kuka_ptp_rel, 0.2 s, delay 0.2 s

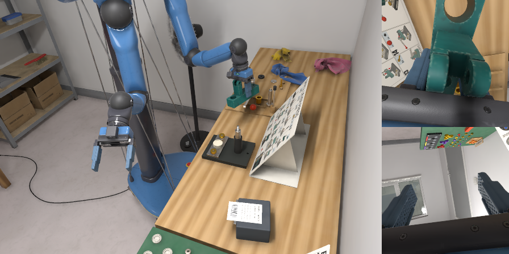R joints 63 -6 131 -8 -61 7, 280 -656 1107, 31 -85 -42, 94 34 0, 94. L joints -22 11 109 -1 -111 86, 484 56 969, 14 -4 -99, -89 44 -15, 44. Torso joints 749. Base. Camera 802 -1102 1717, -37 70 -61, 91 40 -10

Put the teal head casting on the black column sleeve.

R: PTP_REL {A1 0.06, A2 -0.04, A3 0.07, A4 0.07, A5 -0.01, A6 -0.05}
L: PTP_REL {A1 -5.54, A2 4.43, A3 -5.71, A4 -0.46, A5 -0.42, A6 -11.64}
L: GRIP(33.7)
